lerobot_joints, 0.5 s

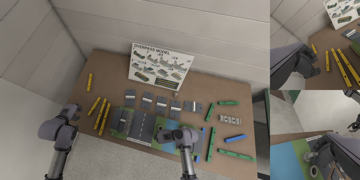R joints -24 2 111 42 -87 -111, 224 -166 63, 19 8 -98, -26 96 3, 15, tips 15 30 124, 22 59 126, 5 60 125, -12 43 56, -28 40 51. L joints -25 20 128 10 -64 13, 350 329 206, 0 0 -100, -100 0 0, 24, tips 15 -27 124, 22 -66 125, 5 -66 125, -11 -40 66, -27 -38 59. Torso joints 698. Base. Head 0 69. Camera 216 0 935, 36 0 -93, 0 -100 0
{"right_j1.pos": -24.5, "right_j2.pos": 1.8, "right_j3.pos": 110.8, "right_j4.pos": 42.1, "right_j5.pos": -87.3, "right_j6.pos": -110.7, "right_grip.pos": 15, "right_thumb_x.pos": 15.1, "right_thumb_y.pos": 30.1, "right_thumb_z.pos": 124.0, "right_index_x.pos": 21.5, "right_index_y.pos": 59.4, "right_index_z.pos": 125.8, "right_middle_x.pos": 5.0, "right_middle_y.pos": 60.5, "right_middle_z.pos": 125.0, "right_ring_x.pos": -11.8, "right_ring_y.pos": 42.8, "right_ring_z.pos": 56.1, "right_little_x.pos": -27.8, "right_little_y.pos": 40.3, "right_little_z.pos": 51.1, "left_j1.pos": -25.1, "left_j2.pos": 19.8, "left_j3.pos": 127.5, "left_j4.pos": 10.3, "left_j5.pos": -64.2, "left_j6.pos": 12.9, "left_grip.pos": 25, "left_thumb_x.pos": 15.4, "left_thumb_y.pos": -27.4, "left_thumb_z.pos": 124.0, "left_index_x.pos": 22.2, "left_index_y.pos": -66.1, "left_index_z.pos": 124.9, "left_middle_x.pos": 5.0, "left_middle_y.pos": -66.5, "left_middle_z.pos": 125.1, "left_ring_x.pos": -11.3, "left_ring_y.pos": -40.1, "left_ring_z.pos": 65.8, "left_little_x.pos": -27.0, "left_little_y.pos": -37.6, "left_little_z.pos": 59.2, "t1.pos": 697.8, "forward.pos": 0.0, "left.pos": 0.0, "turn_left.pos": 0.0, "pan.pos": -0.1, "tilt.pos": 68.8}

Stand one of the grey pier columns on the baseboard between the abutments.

{"right_j1.pos": -24.3, "right_j2.pos": 1.8, "right_j3.pos": 110.1, "right_j4.pos": 42.0, "right_j5.pos": -86.9, "right_j6.pos": -111.1, "right_grip.pos": 19, "right_thumb_x.pos": 14.8, "right_thumb_y.pos": 27.4, "right_thumb_z.pos": 123.7, "right_index_x.pos": 21.5, "right_index_y.pos": 60.5, "right_index_z.pos": 125.8, "right_middle_x.pos": 5.0, "right_middle_y.pos": 62.8, "right_middle_z.pos": 125.2, "right_ring_x.pos": -11.7, "right_ring_y.pos": 42.9, "right_ring_z.pos": 56.1, "right_little_x.pos": -27.6, "right_little_y.pos": 40.4, "right_little_z.pos": 51.1, "left_j1.pos": -25.1, "left_j2.pos": 19.8, "left_j3.pos": 127.6, "left_j4.pos": 10.3, "left_j5.pos": -64.3, "left_j6.pos": 13.0, "left_grip.pos": 25, "left_thumb_x.pos": 15.1, "left_thumb_y.pos": -26.7, "left_thumb_z.pos": 123.9, "left_index_x.pos": 22.4, "left_index_y.pos": -66.5, "left_index_z.pos": 125.0, "left_middle_x.pos": 5.0, "left_middle_y.pos": -66.4, "left_middle_z.pos": 125.1, "left_ring_x.pos": -11.6, "left_ring_y.pos": -40.3, "left_ring_z.pos": 65.1, "left_little_x.pos": -27.5, "left_little_y.pos": -38.3, "left_little_z.pos": 59.1, "t1.pos": 697.6, "forward.pos": 0.1, "left.pos": -0.1, "turn_left.pos": 0.0, "pan.pos": -0.2, "tilt.pos": 68.8}
